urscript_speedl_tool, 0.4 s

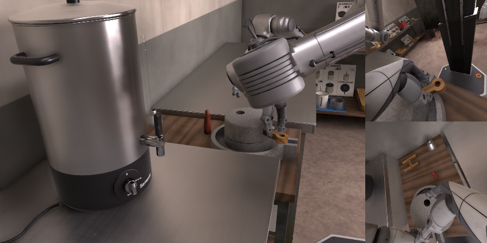R 204 353 1051, -6 44 -90, -53 75 40, 104, tips 9 -10 133, 25 113 135, 7 113 136, -11 43 72. L 264 469 901, 5 99 -14, -82 -4 -56, 16, tips 16 -34 134, 25 -65 135, 7 -65 135, -11 -46 60. Base. Camera 1366, -2 42 91, 100 5 0

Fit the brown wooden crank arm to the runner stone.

speedl(in_tool([0.000, 0.001, -0.001, 0.00, 0.00, 0.00]), a=5) # right
rq_move(1) # right
set_thumb([0.000, 0.000, 0.000]) # right
set_index([0.000, 0.000, 0.000]) # right
set_middle([0.000, 0.000, 0.000]) # right
set_ring([0.000, 0.000, 0.000]) # right
speedl(in_tool([-0.001, -0.001, 0.000, 0.00, 0.00, 0.00]), a=5) # left
rq_move(210) # left
set_thumb([-0.001, 0.008, -0.001]) # left
set_index([0.000, -0.008, -0.001]) # left
set_middle([0.001, -0.008, -0.001]) # left
set_ring([0.000, 0.000, 0.000]) # left
set_base([0.000, -0.001, 0.000])
